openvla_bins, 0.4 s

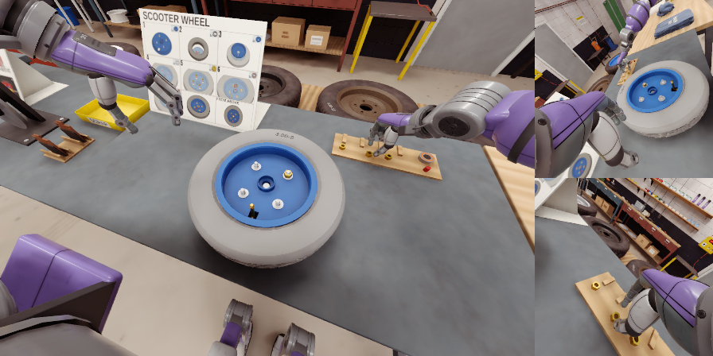R 307 -89 512, 0 54 84, -8 -84 54, 13, tips 15 27 124, 15 66 125, 7 43 74, -10 41 66. L -214 -105 334, 0 58 81, -93 29 -21, 60, tips 15 -9 124, 21 -85 125, 4 -84 125, -12 -85 122. Base. Head 19 55. Camera 409, 0 -58 -81

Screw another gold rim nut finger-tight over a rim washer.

128 136 140 129 128 128 33 128 128 128 128 128 128 128 128 128 128 128 128 128 128 128 128 128 128 160 128 128 128 128 128 128 128 128 128 128 128 128 128 128 128 128 128
